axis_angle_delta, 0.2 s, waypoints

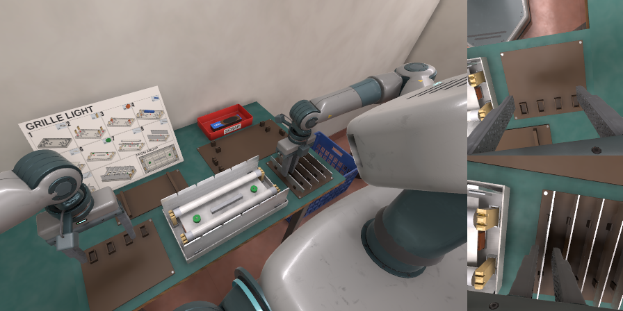R 430 -259 44, 0 0 -100, 3 -100 0, 22. L 395 344 166, 0 0 -100, -3 100 0, 100. Base. Camera 54 221 734, 57 -37 -73, -51 -86 3

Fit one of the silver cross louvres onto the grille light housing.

right position: 0.0 0.1 -1.8; rotation: 0.11 -0.24 -0.97 0.5
left position: 0.0 0.0 -0.1
base: 0.0 0.1 0.0
